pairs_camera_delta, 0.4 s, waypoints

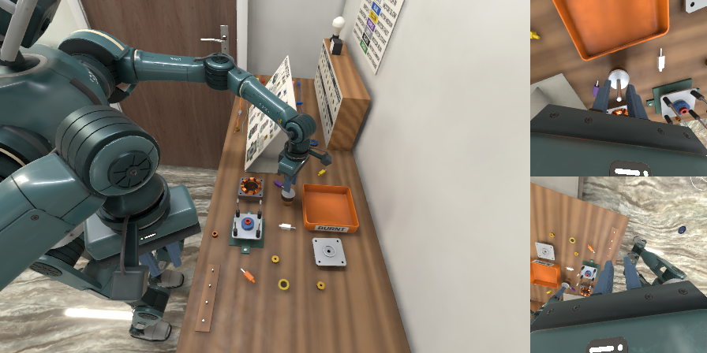R -143 121 372, -6 69 72, -88 30 -36, 19. L 78 24 811, -6 70 71, -54 58 -61, 28. Base. Camera 687, 7 -69 -72

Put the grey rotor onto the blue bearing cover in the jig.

R: position x=+0 y=+0 z=+0 | L: rotation rx=+0.0 ry=+0.0 rz=-0.1 grip=-28 | base forward=+0 left=+0 turn_left=+0.0
